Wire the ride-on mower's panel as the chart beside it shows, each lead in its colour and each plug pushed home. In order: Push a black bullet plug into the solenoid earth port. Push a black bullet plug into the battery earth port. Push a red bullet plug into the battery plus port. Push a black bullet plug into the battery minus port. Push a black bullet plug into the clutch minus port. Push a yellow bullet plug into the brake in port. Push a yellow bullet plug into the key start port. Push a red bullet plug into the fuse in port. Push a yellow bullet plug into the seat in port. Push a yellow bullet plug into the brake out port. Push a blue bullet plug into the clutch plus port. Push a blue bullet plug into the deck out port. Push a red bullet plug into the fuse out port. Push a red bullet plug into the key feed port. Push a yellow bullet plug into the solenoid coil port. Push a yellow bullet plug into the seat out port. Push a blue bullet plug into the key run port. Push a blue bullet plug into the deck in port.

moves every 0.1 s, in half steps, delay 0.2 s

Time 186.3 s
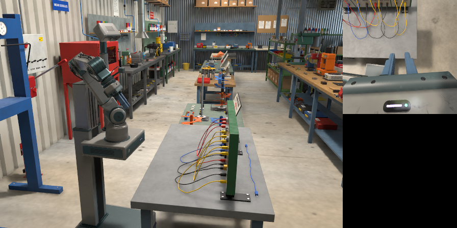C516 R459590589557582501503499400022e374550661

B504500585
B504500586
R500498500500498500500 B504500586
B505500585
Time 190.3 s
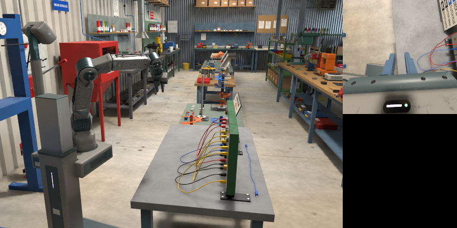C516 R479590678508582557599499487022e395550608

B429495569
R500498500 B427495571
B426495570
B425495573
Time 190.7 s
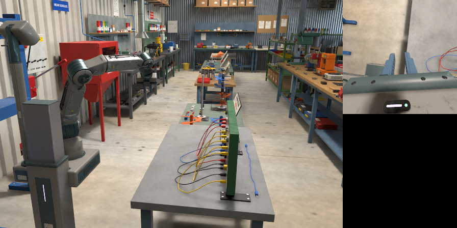C516 R461590672496582557600499508022e394550586

B424494574
B423494574
B423494573
B423494573
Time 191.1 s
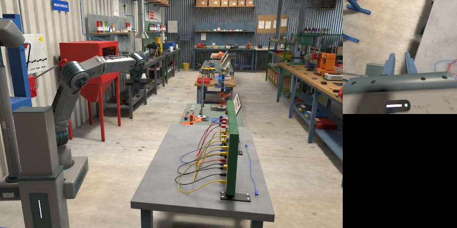C516 R443590662484582555595499530022e397550562

B423494574
B423494573
B424494572
B424494572
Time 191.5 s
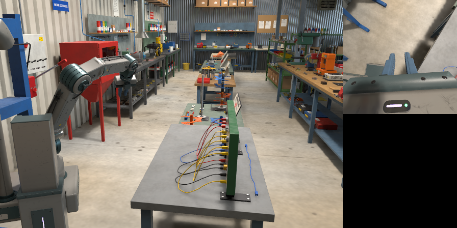C516 R429590647472582550586499550022e406550540

B425494571
B427495570
B428495568
B430495567
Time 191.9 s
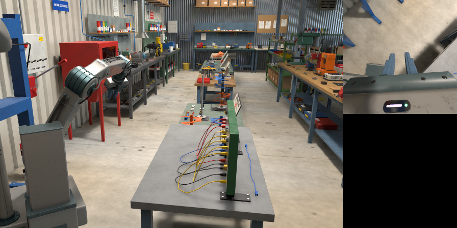C516 R418590630462582543573499568022e419550520

B431495567
B433495564
B435495561
B438496558
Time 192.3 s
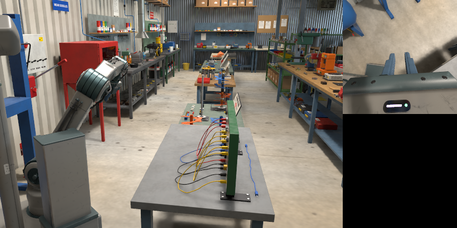C516 R410590610453582533556499583022e435550505

B441496554
B444497552
B446497549
B449497546
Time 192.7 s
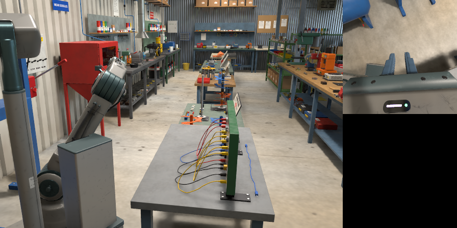C516 R408590596448582525542499591022e450550495

R502500501 B452497543
B456498539
B459498534
B462499532
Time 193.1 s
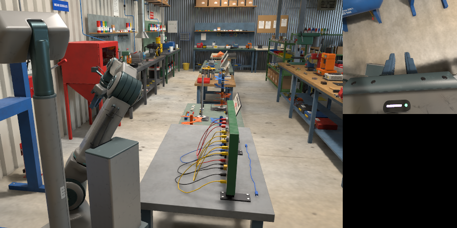C516 R408590583445582517529499596022e465550489

R500500500 B466499529
B470499525
B474499521
B478500517
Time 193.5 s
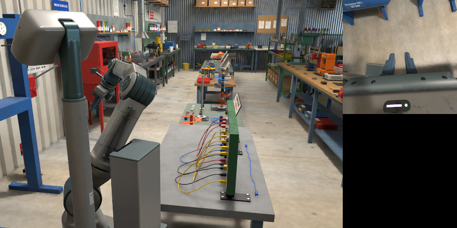C516 R410590573444582511518499598022e475550486

R502500501 B482500513
B486500511
B490500509
B494500507
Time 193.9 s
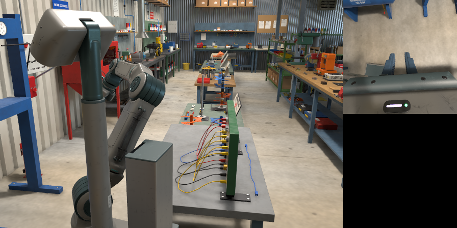C516 R412590569443582509514499599022e481550484

hold
hold
B500500500
B498500501
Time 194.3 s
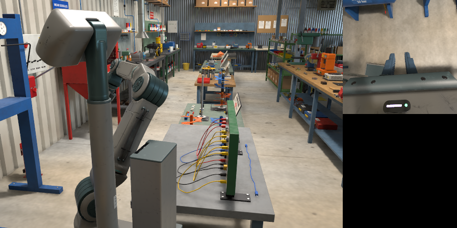C516 R412590568443582508513499599022e483550484

B495500503
B490500506
B484500509
B478500510
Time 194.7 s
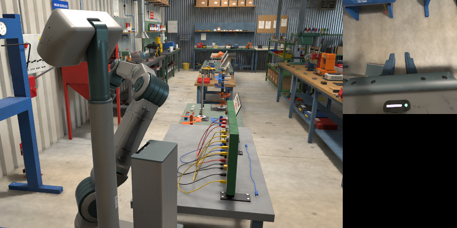C516 R413590567443582508512499599022e484550484

B473500512
B468500514
B463500517
B458500521
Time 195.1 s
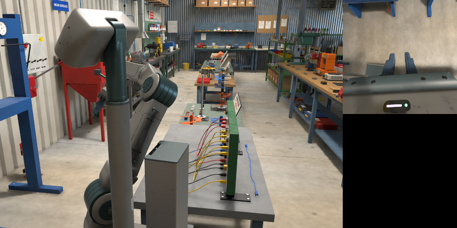C516 R419590562443582505508499600022e493550482

B454499525
B450499528
R498500499 B446499530
B442499531
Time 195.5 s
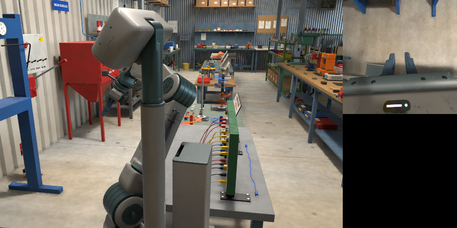C516 R429590554443582501501499600022e510550479

B439498535
B436498536
B433498537
B431498537
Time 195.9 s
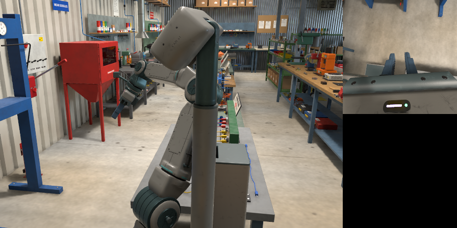C516 R444590543443582496491499600022e531550477

B429497540
B427497540
B426497540
B425497539
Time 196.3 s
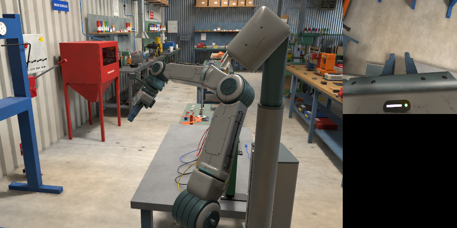C516 R462590533444582489479499598022e557550478

B425497541
B424497541
B425497541
B425497541
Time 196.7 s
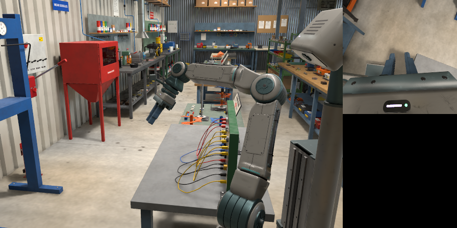C516 R486590524446582481466499594022e584550482

B427497540
B428497539
B430497537
B432497536
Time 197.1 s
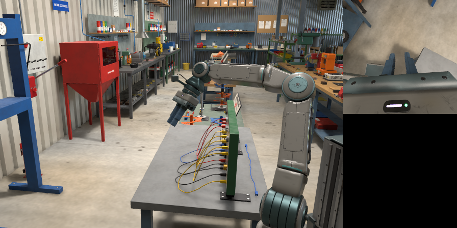C516 R507590519448582475455499589022e610550489

B435497535
B438498533
B441498530
B444498529
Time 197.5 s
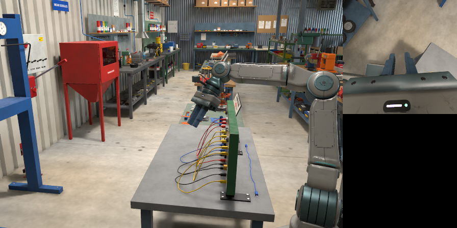C516 R526590517451582470446499584022e632550498

B448498528
B452499524
B457499521
B462499519
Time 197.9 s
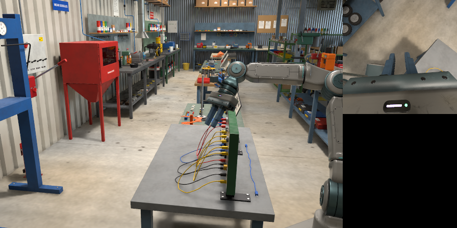C516 R541590517454582466439499579022e649550507

B466499518
R499500502 B471499514
B476500511
B482500507
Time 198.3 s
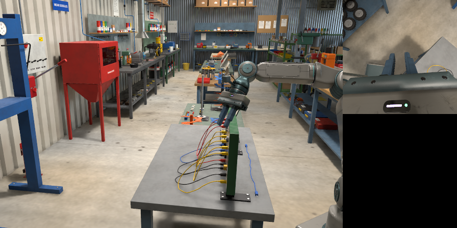C516 R551590517456582463435499576022e660550514

B487500506
B493500505
hold
hold
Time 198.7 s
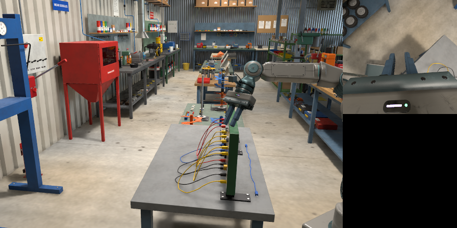C516 R555590519456582463434499575022e664550516

hold
hold
B500500500
Re495490484
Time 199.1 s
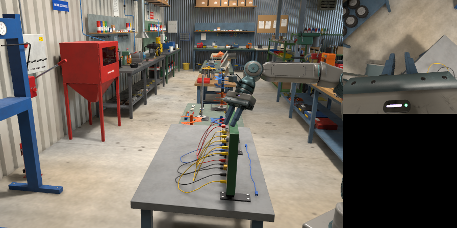C516 R554590518456582463434499575022e664550516

Re489476459
Re482468444
Re478468443
Re477472445
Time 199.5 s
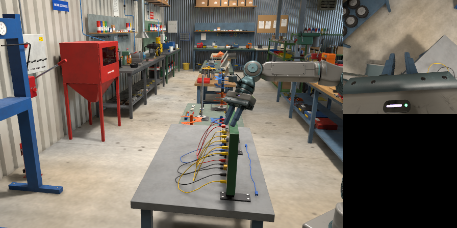C516 R554590518457582463434499575022e662546509

Re474476448
R498500499e473480449
Re472484454
Re474488458
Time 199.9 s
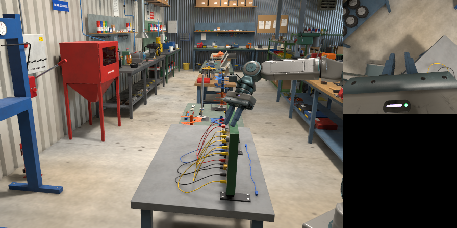C516 R554590519456582463434499575022e657540498

Re477490465
Re479492469
R500502500e481494473
R503506502e484496478
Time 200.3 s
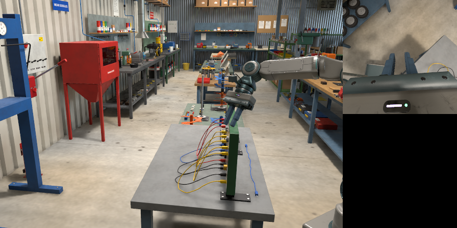C516 R554590519456582463434499575022e652538490

R520524513e495496486
R543546525500498500500
R574560538500494500500
R593564543500492500500
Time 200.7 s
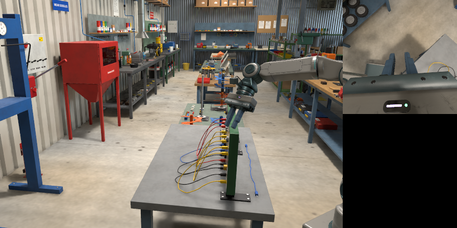C516 R559595521457582463433499575022e651537487

R605564544500490500500
R607564544500488500500
R602570547500486500500
R595576550500484497500
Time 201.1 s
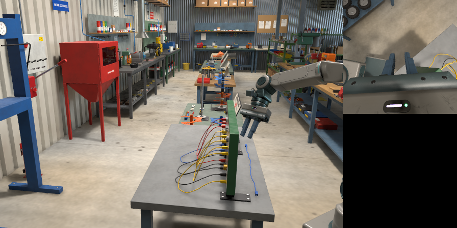C516 R580609531459582459428498569022e654537486

R583584556500482497500
R571590559501480498500
R556600565500476500500
R540606566501474498500
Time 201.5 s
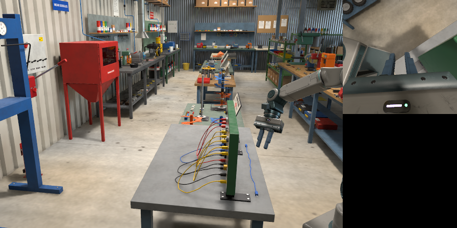C516 R600629544466582453418499558022e659541500

R525610567501472498500
R513612565503470500500e501580611
R502614564503470500500e498592612
R494616561501470498500e488598602
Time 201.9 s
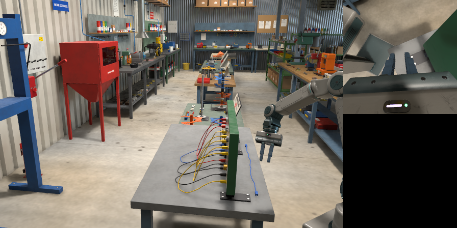C516 R605653558477582447408499538022e660556525

R490614550503474500500
R489608537502480501500
R493586522502488501500
R497564510503494500500
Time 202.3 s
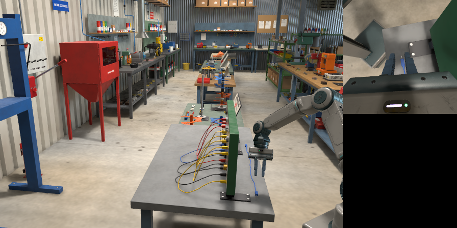C516 R604674567486582444403499523022e657576544

R498534503
hold
R500500500500500500500
hold
